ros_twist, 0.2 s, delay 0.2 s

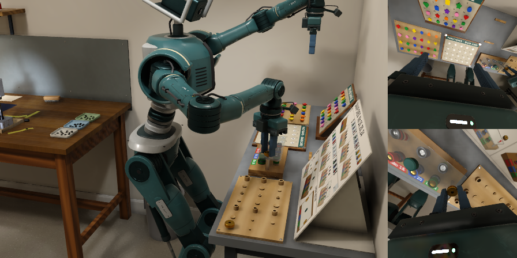R 392 -212 82, 0 0 -100, 75 -66 0, 25. L 501 226 343, 0 0 -100, 0 -100 0, 110. Base. Camera 500 -1527 655, -25 90 -36, 97 26 -1

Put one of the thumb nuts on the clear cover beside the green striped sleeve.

right_twist: {linear: {x: 0.000, y: 0.000, z: 0.000}, angular: {x: 0.00, y: 0.00, z: -2.10}}
right_gripper: {position: 0.018}
left_twist: {linear: {x: 0.000, y: 0.000, z: 0.000}, angular: {x: 0.00, y: 0.00, z: 0.00}}
left_gripper: {position: 0.110}
cmd_vel: {linear: {x: 0.000, y: 0.000}, angular: {z: 0.00}}
